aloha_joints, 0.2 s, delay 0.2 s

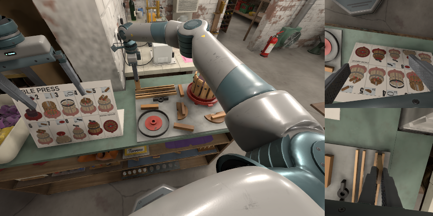R joints 96 17 -107 53 -76 81 -39, 788 -172 138, 0 0 -100, 96 -28 0, 11. L joints 112 35 -88 111 -68 97 -103, 520 144 334, 0 0 -100, 0 100 0, 128. Torso joints 669. Base. Camera 126 -34 610, 58 -28 -76, -44 -90 0
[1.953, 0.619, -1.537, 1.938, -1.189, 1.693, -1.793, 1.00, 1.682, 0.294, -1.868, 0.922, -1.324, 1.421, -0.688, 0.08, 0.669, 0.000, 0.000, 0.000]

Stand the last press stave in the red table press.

[1.954, 0.619, -1.537, 1.939, -1.188, 1.693, -1.792, 1.00, 1.771, 0.319, -1.847, 0.940, -1.292, 1.508, -0.614, 0.00, 0.669, 0.000, 0.000, 0.000]
